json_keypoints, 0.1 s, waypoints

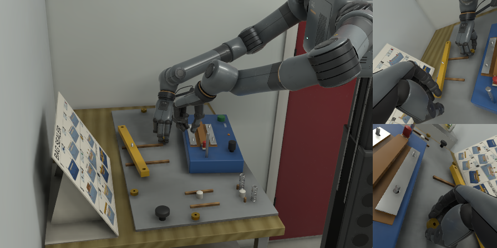R 590 -127 28, 0 0 -100, 26 97 0, 17, tips 17 31 123, 25 64 124, 6 64 124, -13 40 64. L 521 149 207, -1 0 -100, -82 57 1, 12, tips 16 -33 124, 25 -61 125, 6 -61 124, -13 -40 67. Base. Camera 591 1430 840, -4 -90 -44, -100 3 3
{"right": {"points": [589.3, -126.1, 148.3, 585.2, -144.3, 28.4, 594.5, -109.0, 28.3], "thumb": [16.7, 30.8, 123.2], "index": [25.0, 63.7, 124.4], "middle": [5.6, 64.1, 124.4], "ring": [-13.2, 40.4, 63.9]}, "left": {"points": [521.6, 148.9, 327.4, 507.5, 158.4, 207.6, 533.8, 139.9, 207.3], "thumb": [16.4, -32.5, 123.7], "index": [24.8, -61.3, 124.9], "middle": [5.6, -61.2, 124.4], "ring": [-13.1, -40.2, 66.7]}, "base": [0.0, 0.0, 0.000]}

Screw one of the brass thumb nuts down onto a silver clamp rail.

{"right": {"points": [590.4, -126.1, 148.8, 587.1, -137.1, 28.9, 592.8, -115.4, 28.8], "thumb": [17.9, 42.6, 119.4], "index": [24.0, 56.7, 122.4], "middle": [5.6, 57.0, 121.5], "ring": [-13.2, 40.4, 61.0]}, "left": {"points": [522.2, 149.8, 326.7, 508.2, 159.2, 206.8, 534.4, 140.4, 206.6], "thumb": [16.5, -32.8, 123.9], "index": [24.9, -60.8, 125.1], "middle": [5.6, -61.2, 124.7], "ring": [-13.3, -40.3, 66.0]}}
